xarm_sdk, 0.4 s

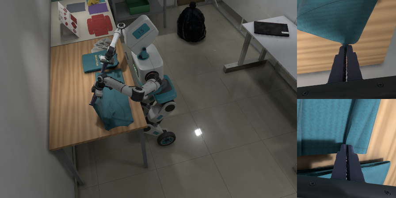R 419 -287 30, 47 -2 -88, 88 -3 47, 3. L 551 215 177, 49 -1 -87, 3 100 0, 4. Base. Camera 408 1516 1580, -15 -64 -75, -96 28 -5
right.set_servo_cartesian([419.2, -287.4, 30.2, 151.8, 0.1, 87.8])
right.set_gripper_position(19)
left.set_servo_cartesian([551.5, 215.3, 177.1, 179.7, 29.0, 178.1])
left.set_gripper_position(25)
base.move(0.0, 0.0, 0.0)

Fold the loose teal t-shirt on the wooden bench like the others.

right.set_servo_cartesian([419.1, -287.5, 30.1, 151.7, 0.1, 87.8])
right.set_gripper_position(0)
left.set_servo_cartesian([513.1, 217.4, 163.2, 180.0, 29.8, 178.2])
left.set_gripper_position(41)
base.move(0.1, 0.0, 0.0)
